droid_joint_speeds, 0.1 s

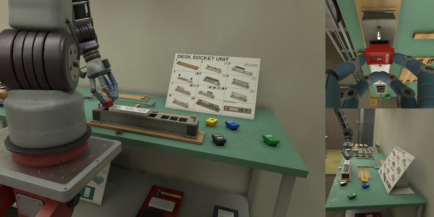R joints -25 19 136 -36 43 55, 625 44 111, 0 -44 -90, 100 0 0, 42, tips 18 -29 146, 18 29 146, -18 4 146, -18 -6 146. Torso joints 392. Base. Camera -65 -368 322, 91 27 -30, 30 -95 4

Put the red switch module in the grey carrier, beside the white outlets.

[0.00, 0.09, 0.02, -0.08, -0.09, 0.10, 0.79, 0.000, 0.000, 0.000, 0.000, 0.000, 0.000, 0.000, 0.000, 0.000, 0.000, 0.000, 0.000, 0.000, 0.000, 0.000, 0.00]
